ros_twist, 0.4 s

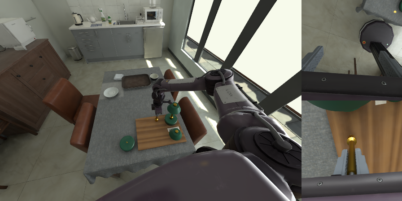R 506 -273 137, 0 0 -100, -95 33 0, 13. L 292 414 579, 0 0 -100, 0 -100 0, 110. Base. Head -26 49. Camera 126 -34 808, 59 -29 -75, -43 -90 0

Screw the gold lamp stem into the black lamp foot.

right_twist: {linear: {x: -0.039, y: 0.179, z: 0.064}, angular: {x: 0.00, y: 0.00, z: 0.82}}
right_gripper: {position: 0.000}
left_twist: {linear: {x: 0.000, y: 0.001, z: 0.000}, angular: {x: 0.00, y: 0.00, z: 0.00}}
left_gripper: {position: 0.110}
cmd_vel: {linear: {x: 0.000, y: 0.000}, angular: {z: 0.000}}
head: {pan: 0.00, tilt: 0.00}
